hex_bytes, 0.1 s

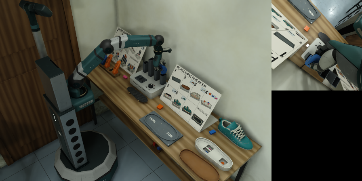R 174 1143 1580, 48 80 37, -63 60 -49, 25, tips 15 26 125, 22 65 125, 4 65 125. Base. Camera 1370, -1 66 76, 100 2 0

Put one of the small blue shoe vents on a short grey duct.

7F881481880B81D818E55800800800800800800800800800800800800
